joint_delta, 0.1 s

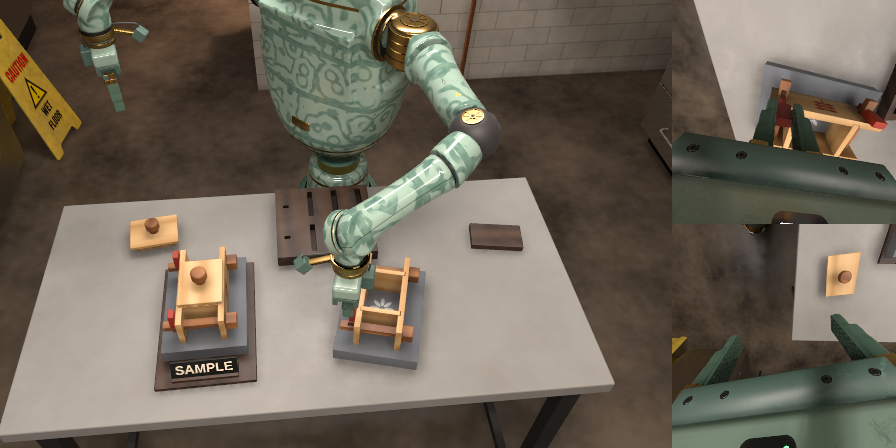R joints 120 44 -107 96 -107 109 -135, 481 -236 1169, 0 0 -100, 51 86 0, 110. L joints 97 61 -106 79 -114 91 -69, 500 445 996, 0 0 -100, -86 -51 0, 19. Torso joints 392. Base. Camera 1038 862 1968, -52 -43 -74, -64 77 0

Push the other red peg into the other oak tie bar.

L493498501498500492505481 B500500500
